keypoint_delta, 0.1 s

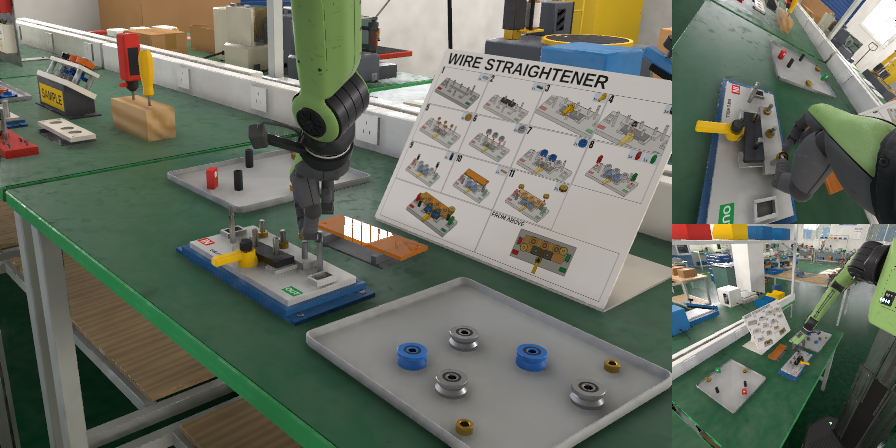R -35 361 906, 0 100 -3, -14 3 99, 4, tips 18 33 107, 19 58 108, 6 45 63, -10 43 56. Base. Camera 423, 0 35 94, 100 -1 0

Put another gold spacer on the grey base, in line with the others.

R499500501500501504501500496t501508496i501492495m500499501r500500500 B500500500
